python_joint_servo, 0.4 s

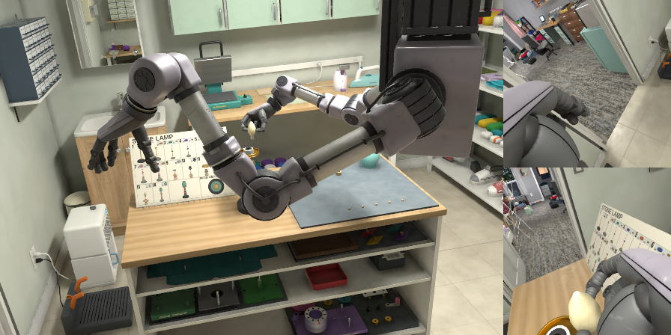R joints 37 35 68 71 -73 13, 638 -406 304, 3 74 -67, 99 -11 -8, 16, tips 15 24 108, 23 66 110, 5 44 66, -12 42 59, -27 39 53. L joints 57 26 95 27 -114 3, 593 425 535, 0 0 -100, -100 0 0, 96, tips 15 12 123, 26 -105 124, 5 -106 125, -16 -106 122, -40 -102 103. Torso joints 801. Base. Camera 27 1156 901, 34 -85 -41, -94 -34 -8
right.servo_j([0.637, 0.605, 1.186, 1.247, -1.280, 0.220])
right.gripper.move(0.016)
right.move_thumb(0.015, 0.024, 0.108)
right.move_index(0.023, 0.066, 0.110)
right.move_middle(0.005, 0.044, 0.066)
right.move_ring(-0.012, 0.042, 0.059)
right.move_little(-0.027, 0.039, 0.053)
left.servo_j([0.991, 0.461, 1.662, 0.478, -1.997, 0.045])
left.gripper.move(0.096)
left.move_thumb(0.015, 0.012, 0.123)
left.move_index(0.026, -0.105, 0.124)
left.move_middle(0.005, -0.106, 0.125)
left.move_ring(-0.016, -0.106, 0.122)
left.move_little(-0.040, -0.102, 0.103)
torso.move(0.801)
base.move(0.000, 0.000, 0.000)

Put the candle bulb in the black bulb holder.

right.servo_j([0.605, 0.586, 1.252, 1.228, -1.270, 0.270])
right.gripper.move(0.013)
right.move_thumb(0.016, 0.025, 0.107)
right.move_index(0.022, 0.062, 0.109)
right.move_little(-0.028, 0.039, 0.053)
